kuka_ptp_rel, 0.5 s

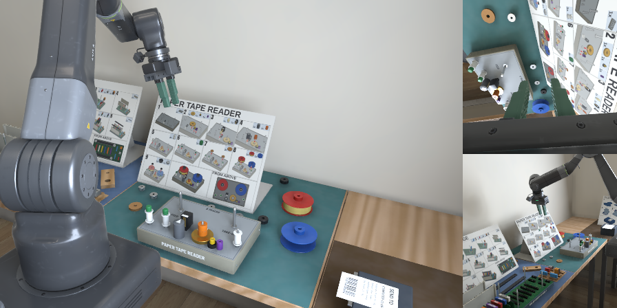R joints -26 43 71 -15 76 -53, 598 128 1044, -4 -30 -95, 99 -10 0, 29. Torso joints 510. Base. Camera -298 -470 1389, 82 36 -43, 42 -91 4

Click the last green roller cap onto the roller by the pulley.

PTP_REL {A1 -3.26, A2 10.30, A3 -22.31, A4 -9.60, A5 3.43, A6 -29.90}
